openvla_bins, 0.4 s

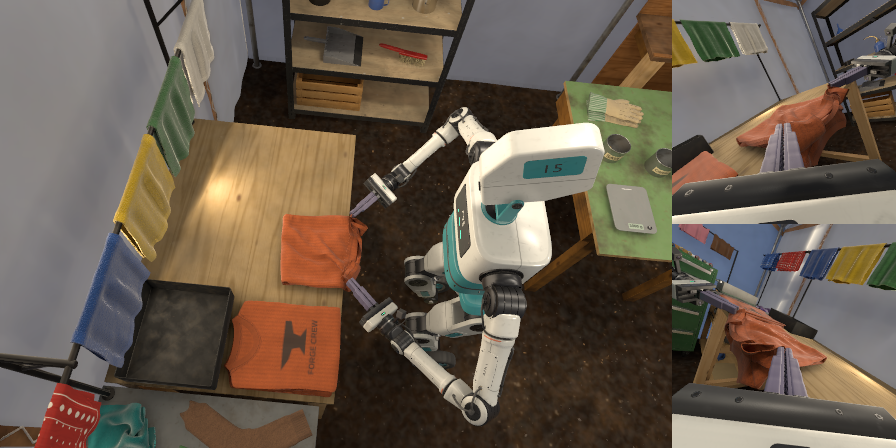R 68 -41 1664, -72 61 -34, -65 -76 2, 2. L 53 203 1539, -63 -70 33, 72 -38 57, 3. Base. Camera 2304, 6 -45 -89

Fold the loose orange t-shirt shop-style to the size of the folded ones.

121 120 116 154 94 127 0 121 122 115 105 106 157 2 128 128 128
